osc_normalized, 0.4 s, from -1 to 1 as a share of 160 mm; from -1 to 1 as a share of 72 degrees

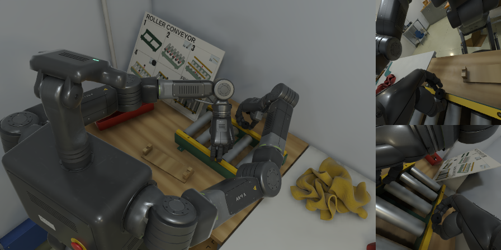R 622 -144 81, 0 1 -100, 21 98 1, 20, tips 14 30 124, 24 66 126, 6 64 125, -10 40 59, -21 39 53. L 446 -113 81, 0 1 -100, 84 55 1, 30, tips 16 -25 124, 25 -70 126, 5 -70 125, -9 -39 61, -22 -39 55. Base. Camera -247 -435 1026, 58 36 -73, 54 -84 1

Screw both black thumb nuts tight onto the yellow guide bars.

[-0.011, 0.003, 0.000, -0.002, 0.004, -0.554, 0.89, -0.003, -0.006, -0.001, 0.002, 0.009, 0.001, 0.000, 0.000, 0.000, 0.001, 0.005, -0.009, -0.002, 0.006, -0.008, -0.001, 0.010, 0.003, 0.001, -0.006, 0.551, 0.35, -0.007, -0.005, 0.000, 0.000, 0.000, 0.000, 0.000, 0.000, 0.000, 0.000, 0.001, 0.015, -0.001, 0.001, 0.015, 0.000, 0.000, 0.000]
